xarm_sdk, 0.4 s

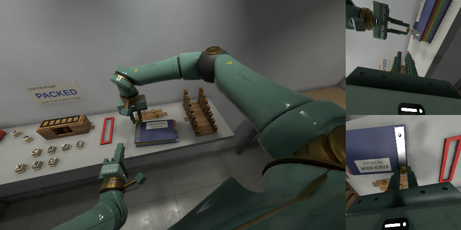R 555 -127 72, -1 0 -100, 31 95 0, 19. L 446 -20 83, 90 -42 -10, -9 4 -100, 12. Base. Head -33 46. Camera 134 -45 514, 58 -38 -72, -55 -83 0
right.set_servo_cartesian([555.2, -127.0, 72.1, -179.8, -0.3, 161.8])
right.set_gripper_position(147)
left.set_servo_cartesian([446.3, -19.5, 82.7, -95.6, -0.1, -114.8])
left.set_gripper_position(93)
base.move(0.0, 0.0, 0.0)
head.move(-33.5, 45.8)

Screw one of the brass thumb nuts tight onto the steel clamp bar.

right.set_servo_cartesian([554.6, -127.2, 63.4, -180.0, 0.0, 161.5])
right.set_gripper_position(0)
left.set_servo_cartesian([446.2, -19.5, 82.7, -95.8, -0.1, -114.8])
base.move(0.0, 0.1, 0.0)
